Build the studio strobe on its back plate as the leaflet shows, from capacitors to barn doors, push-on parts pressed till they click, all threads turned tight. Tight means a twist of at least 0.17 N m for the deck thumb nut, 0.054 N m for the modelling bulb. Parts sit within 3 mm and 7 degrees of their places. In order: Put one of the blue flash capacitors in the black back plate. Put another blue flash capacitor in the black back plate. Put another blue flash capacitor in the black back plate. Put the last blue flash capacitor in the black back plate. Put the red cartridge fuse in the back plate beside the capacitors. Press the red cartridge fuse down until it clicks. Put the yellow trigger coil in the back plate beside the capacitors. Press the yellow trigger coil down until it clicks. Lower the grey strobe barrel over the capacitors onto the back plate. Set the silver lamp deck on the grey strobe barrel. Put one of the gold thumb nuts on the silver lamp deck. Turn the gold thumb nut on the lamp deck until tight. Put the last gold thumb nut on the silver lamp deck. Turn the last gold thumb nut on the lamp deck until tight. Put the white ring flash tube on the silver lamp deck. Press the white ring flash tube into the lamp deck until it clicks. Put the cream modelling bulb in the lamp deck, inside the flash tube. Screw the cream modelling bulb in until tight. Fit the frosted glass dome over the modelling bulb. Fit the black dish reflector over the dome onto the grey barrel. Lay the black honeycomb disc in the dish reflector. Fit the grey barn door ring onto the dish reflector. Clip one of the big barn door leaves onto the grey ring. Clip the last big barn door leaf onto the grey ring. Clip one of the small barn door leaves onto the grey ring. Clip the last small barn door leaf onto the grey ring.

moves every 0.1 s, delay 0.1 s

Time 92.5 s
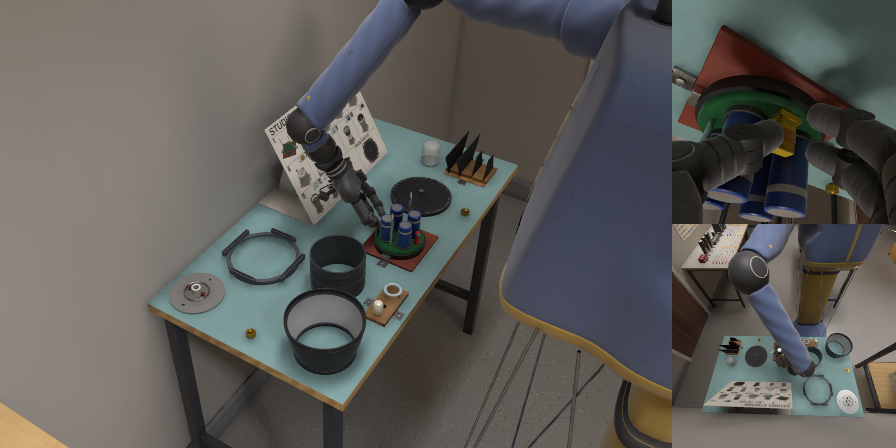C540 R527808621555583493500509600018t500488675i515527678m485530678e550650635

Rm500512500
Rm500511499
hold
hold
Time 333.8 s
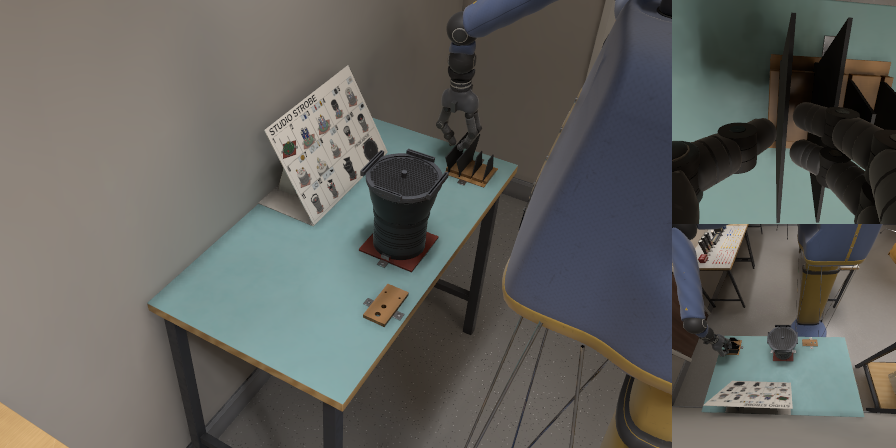C540 R592802705506600496585493448011t500483676i515516678m485516678e660644665

hold
hold
Rt500501500i500498500m500499500
Rt500504500i500495500m500496500
R500499498
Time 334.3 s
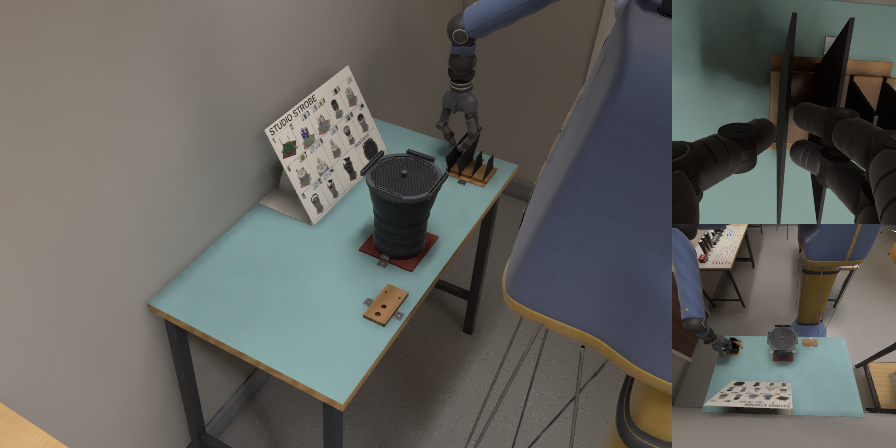C540 R592802705506600496585493448011t500483676i515516678m485516678e660644665

Rt500504500i500495500m500496500
Rt500504500i500495500m500496500
Rt500504500i500495500m500496500
Rt500499500i500499500m500496500
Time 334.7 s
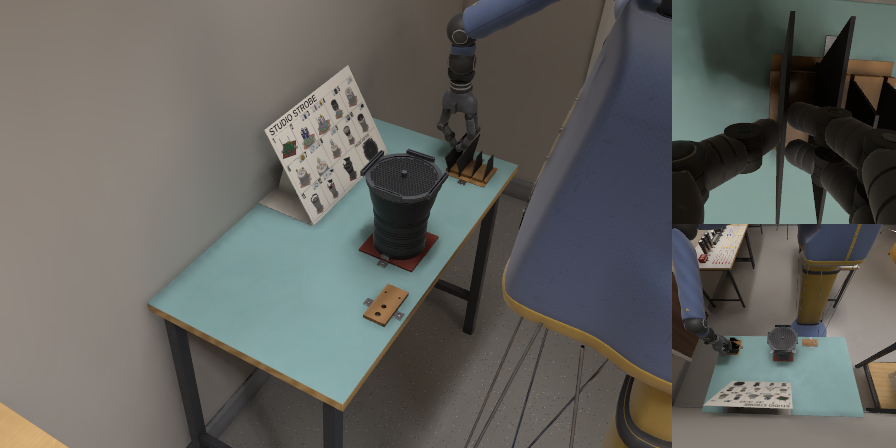C540 R592802705506600496585493448002t500487676i515511678m485511678e660644665

Rt500507497i500493497m500495498
Rt500519490i500485492m500487493
Rt500530483i500477488m500479489
Rt500530482i500476487m500478488
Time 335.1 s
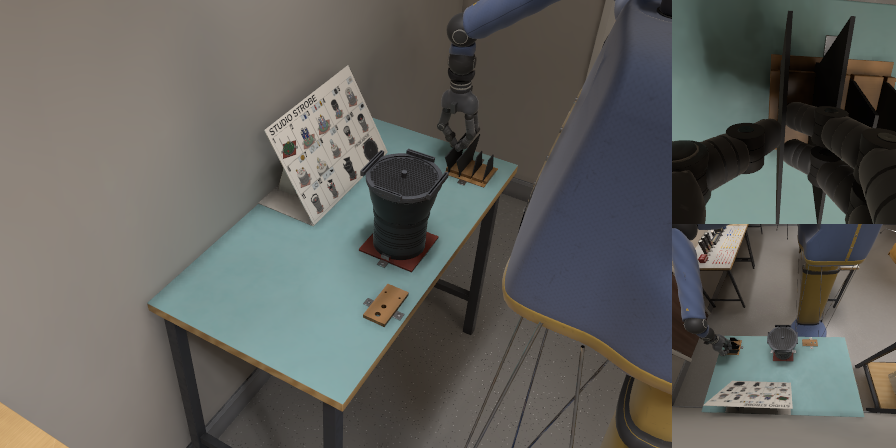C540 R592802705506600496585493448000t500489676i515508678m485509677e660644665

hold
Rt500529483
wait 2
R500484499
R499470498
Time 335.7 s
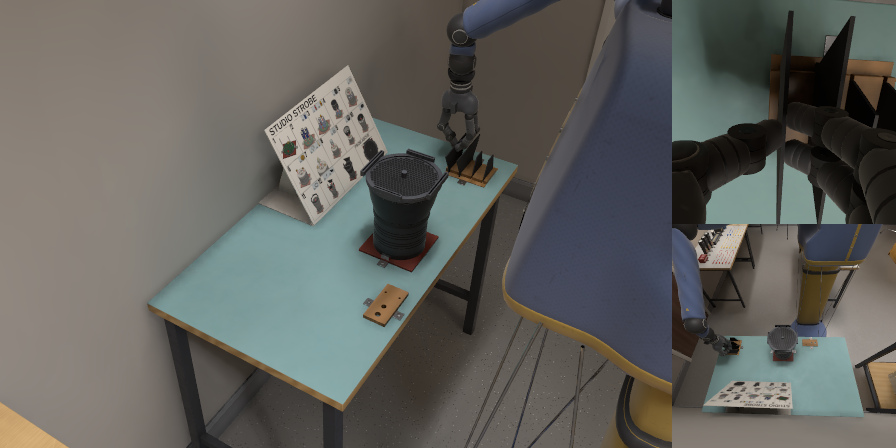C540 R592801705506600496585493448000t500490675i515508678m485509677e660644665

R494460495
R486456490500500500500
R474454485501500501500
R465457481
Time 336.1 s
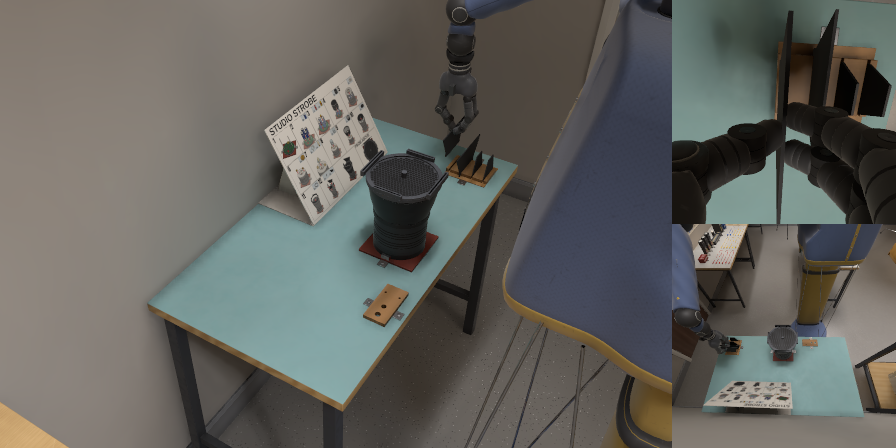C540 R587784703505600497585495448000t500490675i515508678m485509677e666639665

R460459478500500500500e482489504
R459460477501500500500e480487504
R460459478501500501500
R460458477
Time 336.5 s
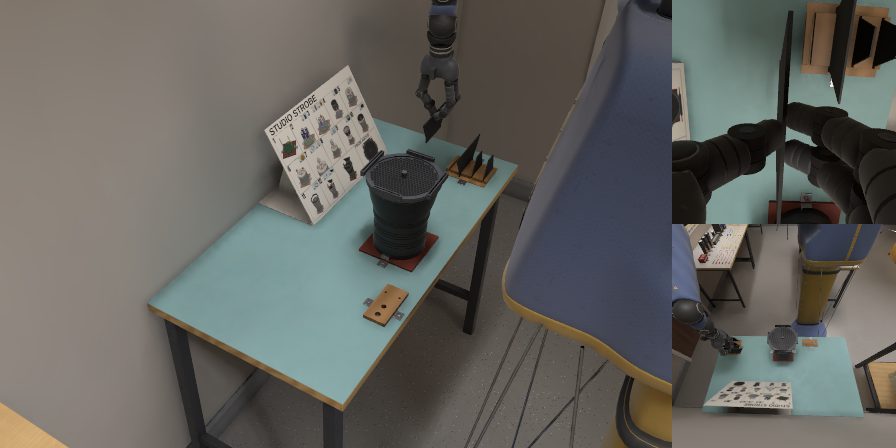C540 R572768695504600499585497448000t500490675i515508677m485509677e663633665

R460460476501500501500
R459461474
R461465468501500501500e474488503
R463469463501500501500e474487502
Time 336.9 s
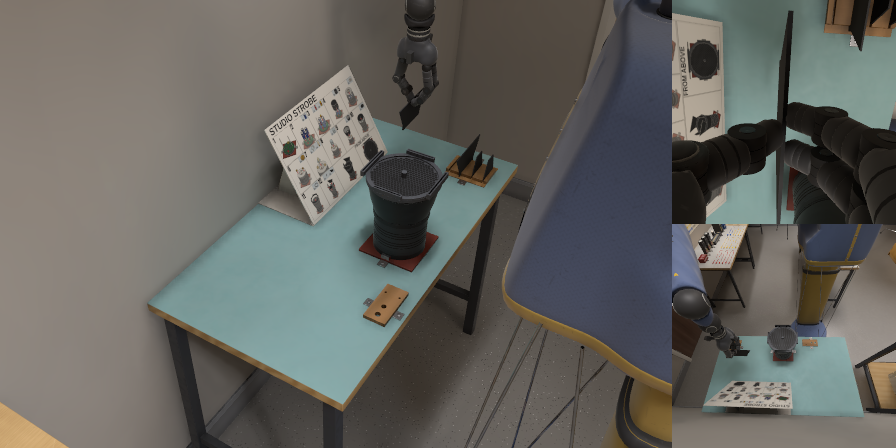C540 R554751685502600501586499448000t500490675i515508677m485509677e654629667

R465475457501499501500
R469482452501500501500
R472488448502500501500e473495501
R476494444502500501500e470487500
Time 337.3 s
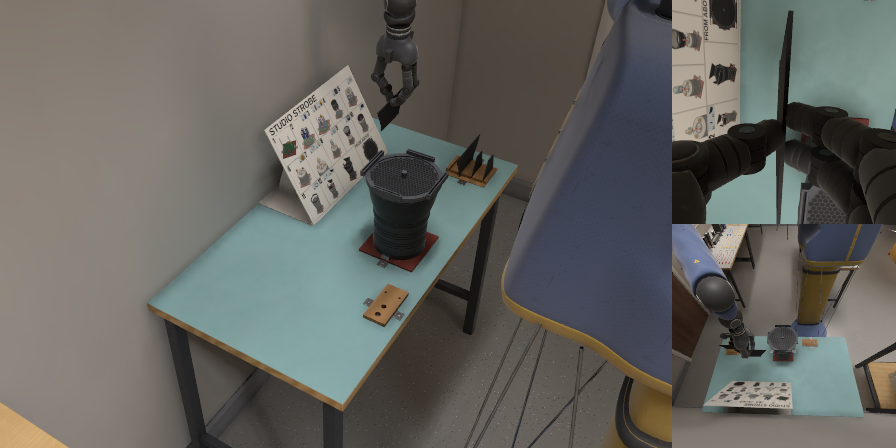C540 R537739664499600504586503448000t500490675i515508677m485509677e643624667

R478496443501500502500e468486498
R479497444501500502500e469493498
R482499448e470499498
R484499455500500501500
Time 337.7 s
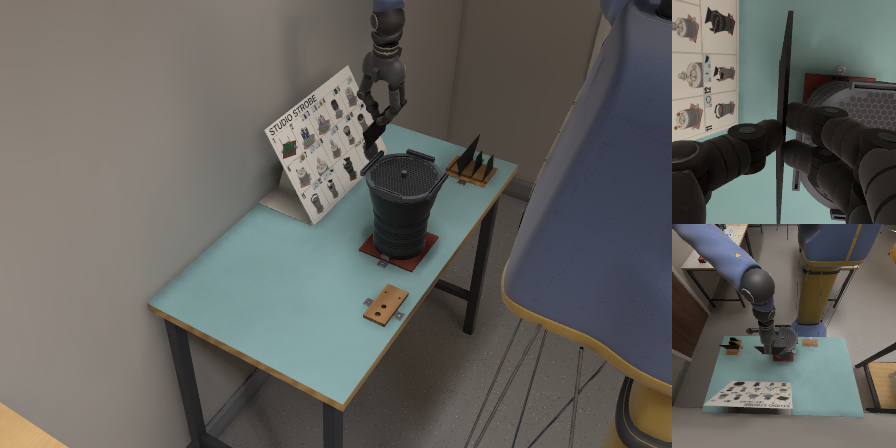C540 R527739639497600507585506448000t500490675i515508677m485509677e628619667

R488501468500500501500
R493502479
R498501489
hold
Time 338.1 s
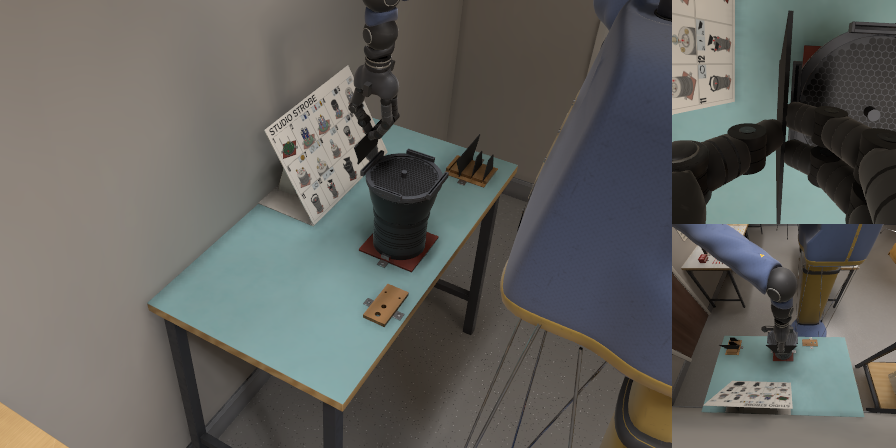C540 R523740627497600508585507448000t500490675i515508677m485509677e618619666

hold
hold
R505500495
R510501493500500499500
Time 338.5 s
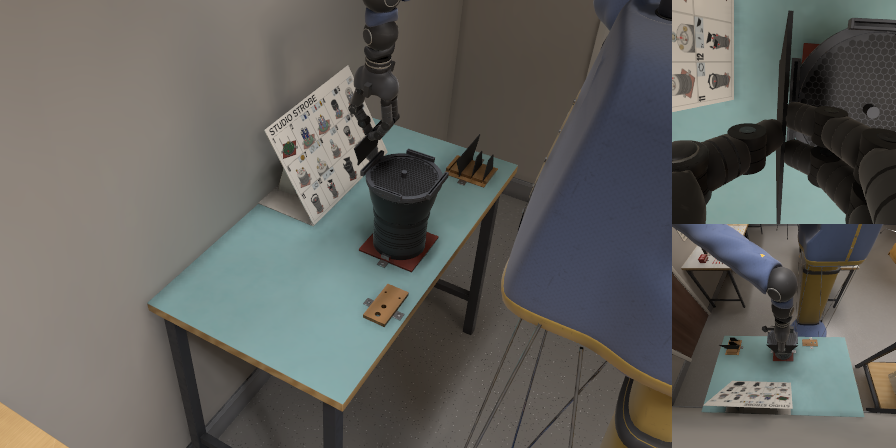C540 R523740627496600507585507448000t500490675i515508677m485509677e618619666

R508500495
R503499497500500499500
hold
hold
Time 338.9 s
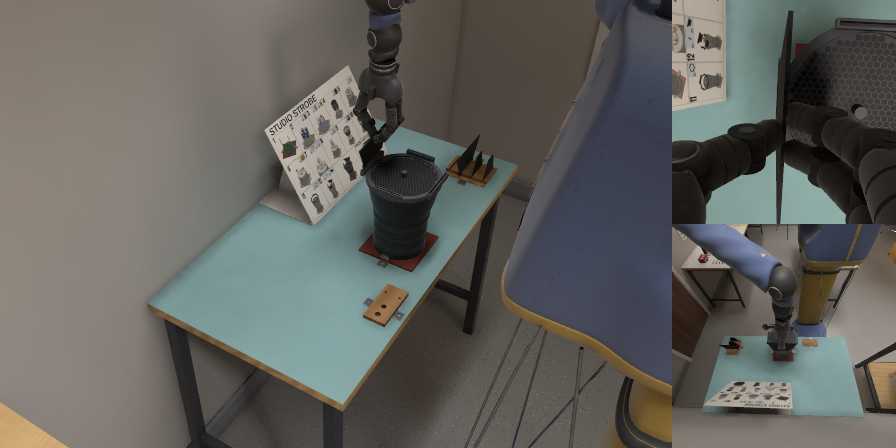C540 R526741625498600507585506448000t500490675i515508677m485509677e618620666

hold
R500499500
R501500500499501500500
R501501499
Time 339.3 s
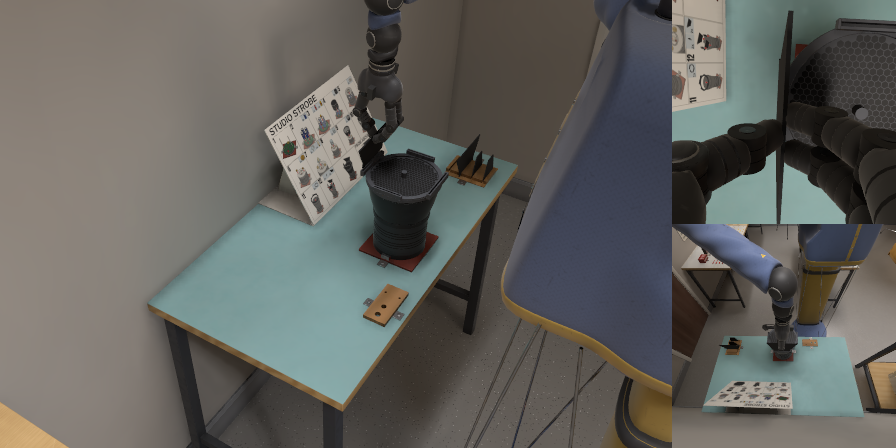C540 R526741626498600507585505448000t500490675i515508677m485509677e618620666

R500501499500500500500
R500501498
hold
R500498498
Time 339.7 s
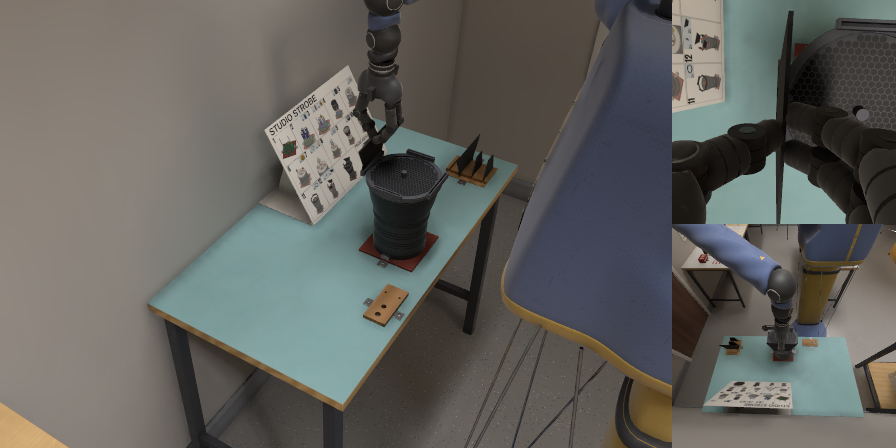C540 R526742626498600506585505448000t500490675i515508678m485508677e618621666

hold
hold
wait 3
R501499498
R501499497
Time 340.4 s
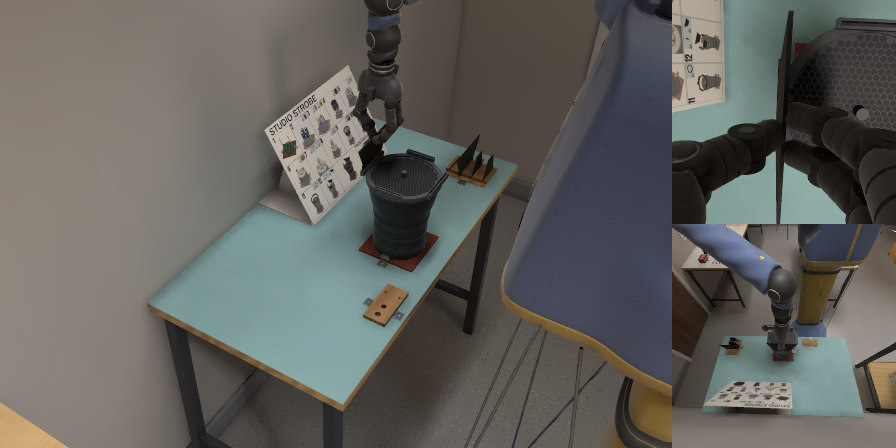C540 R526742626498600506585505448000t500490675i515508678m485508677e618621666

R502499497501500500500
R502499497
R502499497
R502499497
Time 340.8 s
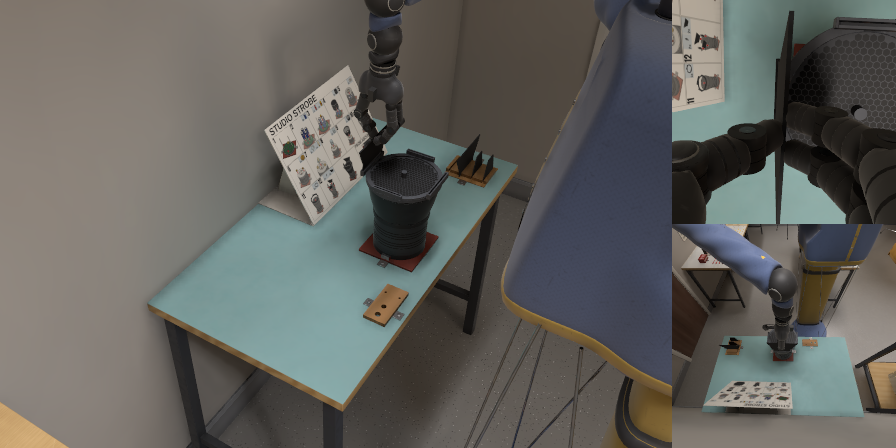C540 R526742625498600507585506448000t500490675i515508678m485508677e618621666

R501500497
R499500497
R498500497
R497500498498500498500
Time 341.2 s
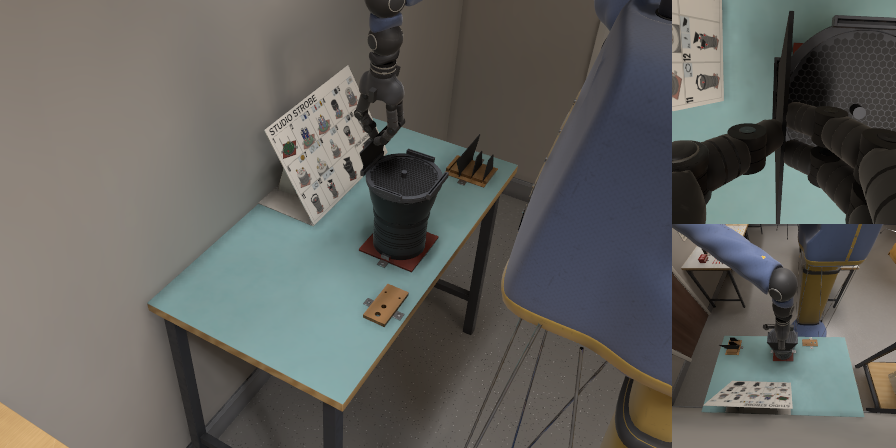C540 R526742625498600507585506448000t500490675i515508678m485508677e618621666

R497501500496500497500
R497502503495500497500e499500500
R498502504495500497500e499497500
R500502503496500498500e501499500
